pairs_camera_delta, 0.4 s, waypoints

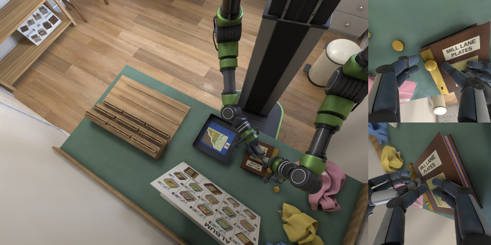R 337 150 926, 48 78 40, -31 -28 91, 9, tips 0 -13 145, 12 13 146, -12 13 146. L 382 215 900, 11 35 93, -58 -74 35, 45, tips 0 33 145, 12 -29 146, -12 -29 146. Base. Camera 1011, -12 -35 -93

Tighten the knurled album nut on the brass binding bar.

R: position x=+2 y=+4 z=+13 rotation rx=+0.4 ry=+0.2 rz=+0.0 grip=+27 thumb thumb_x=+0 thumb_y=-6 thumb_z=+2 index index_x=+0 index_y=+21 index_z=+4 middle middle_x=+0 middle_y=+21 middle_z=+3 | L: position x=-3 y=-2 z=+1 rotation rx=-2.5 ry=-6.3 rz=-17.5 grip=+6 thumb thumb_x=+0 thumb_y=+6 thumb_z=+1 index index_x=+0 index_y=-1 index_z=+0 middle middle_x=+0 middle_y=+0 middle_z=+1 | base forward=+0 left=+0 turn_left=+0.0
